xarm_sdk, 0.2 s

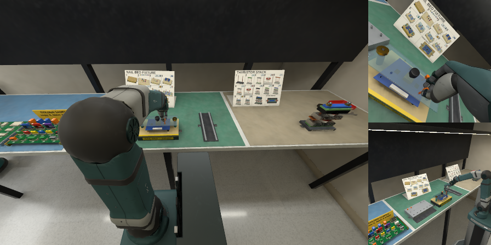R 46 -480 152, 0 0 -100, -6 -100 0, 5, tips 16 35 124, 21 55 125, 4 56 125. Base. Head -92 43. Camera -62 90 648, -2 -73 -68, -100 3 0
arm.set_servo_cartesian([45.8, -480.4, 152.3, 179.9, -0.1, -3.6])
arm.set_gripper_position(47)
arm.move_thumb(15.8, 35.1, 124.1)
arm.move_index(21.3, 54.6, 125.4)
arm.move_middle(4.5, 56.2, 125.0)
base.move(0.0, 0.0, 0.0)
head.move(-91.6, 43.1)

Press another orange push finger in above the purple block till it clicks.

arm.set_servo_cartesian([46.4, -480.3, 139.3, 180.0, 0.0, -3.6])
arm.set_gripper_position(0)
arm.move_thumb(18.8, 54.1, 117.1)
arm.move_index(20.3, 42.6, 120.4)
arm.move_middle(4.5, 49.2, 122.0)
base.move(-0.2, 0.0, 0.0)
